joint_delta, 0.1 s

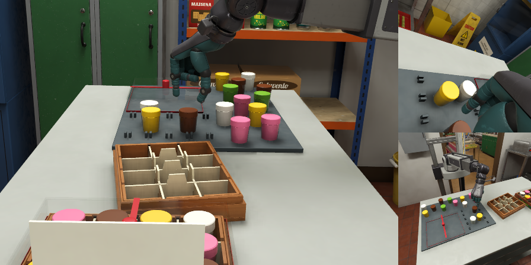R joints -9 96 111 -29 -74 54, 720 33 983, -1 0 -100, 74 -67 0, 29, tips 15 14 122, 16 78 123, 6 36 86, -9 31 77, -18 32 70. Torso joints 621. Base. Camera 753 1010 1240, -6 -94 -33, -100 5 3

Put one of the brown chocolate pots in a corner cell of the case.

R530491489519534454499t499501500i499502500m500500501r500500500l500500501 B500500500
